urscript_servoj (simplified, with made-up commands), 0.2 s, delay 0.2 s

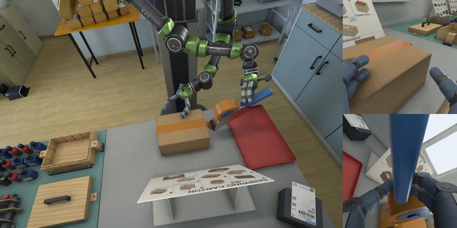R joints -79 36 53 -43 -72 112, 400 353 1008, 96 -19 -19, 8 -48 87, 15, tips 0 -16 143, 12 17 147, -12 16 146. L joints -21 -33 106 85 -45 -5, 378 13 906, 87 -43 -24, -47 -88 -12, 96, tips 0 57 146, 12 -56 147, -12 -57 146. Torso joints 698. Base. Camera 925 136 1611, -59 -15 -79, -11 99 -11
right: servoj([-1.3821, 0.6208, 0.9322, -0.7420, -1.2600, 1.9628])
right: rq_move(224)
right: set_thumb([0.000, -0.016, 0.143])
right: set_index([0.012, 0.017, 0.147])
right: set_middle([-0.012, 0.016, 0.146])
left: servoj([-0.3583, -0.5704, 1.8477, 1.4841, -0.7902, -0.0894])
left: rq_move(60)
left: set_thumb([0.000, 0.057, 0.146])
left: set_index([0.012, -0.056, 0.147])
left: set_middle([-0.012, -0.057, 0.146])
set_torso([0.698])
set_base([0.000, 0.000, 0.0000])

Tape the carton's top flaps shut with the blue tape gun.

right: servoj([-1.3789, 0.5956, 0.9822, -0.7384, -1.2823, 1.9371])
right: rq_move(255)
right: set_thumb([0.000, 0.011, 0.129])
right: set_index([0.012, -0.011, 0.132])
right: set_middle([-0.012, -0.010, 0.134])
left: servoj([-0.3512, -0.5687, 1.8278, 1.5150, -0.8045, -0.0773])
left: rq_move(91)
left: set_thumb([0.000, 0.058, 0.146])
left: set_index([0.012, -0.055, 0.147])
left: set_middle([-0.012, -0.047, 0.147])
set_base([0.000, 0.000, 0.0002])
